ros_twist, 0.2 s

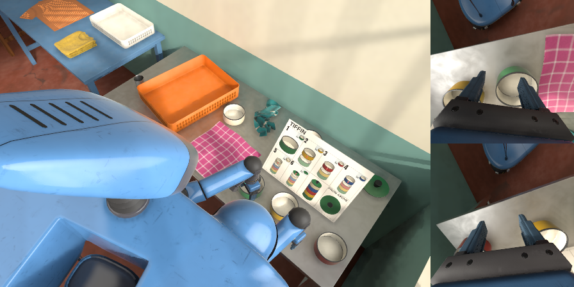R 336 -357 108, 0 0 -100, 48 88 0, 68. L 472 -140 108, 0 0 -100, 67 74 0, 69. Base. Camera -118 -245 1298, 53 24 -81, 40 -92 -1

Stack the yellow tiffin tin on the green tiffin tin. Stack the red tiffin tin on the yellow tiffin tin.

right_twist: {linear: {x: 0.000, y: 0.000, z: 0.000}, angular: {x: 0.00, y: 0.00, z: 0.00}}
right_gripper: {position: 0.068}
left_twist: {linear: {x: 0.000, y: 0.000, z: 0.000}, angular: {x: 0.00, y: 0.00, z: 0.00}}
left_gripper: {position: 0.069}
cmd_vel: {linear: {x: 0.003, y: -0.204}, angular: {z: 0.11}}
